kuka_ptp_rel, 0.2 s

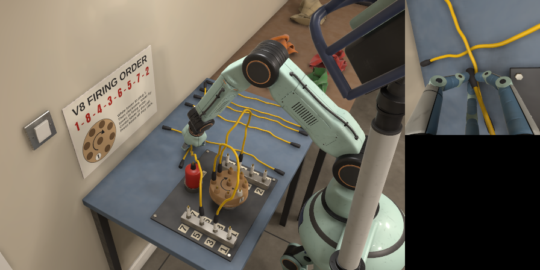R joints 0 43 101 -66 17 -80, 579 -68 843, 35 -27 -89, -70 55 -45, 10, tips 0 -15 146, 11 7 146, -10 4 145. Torso joints 292. Base. Camera -7 830 1904, 37 -63 -69, -86 -52 1

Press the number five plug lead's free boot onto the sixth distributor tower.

GRIP(0.0)
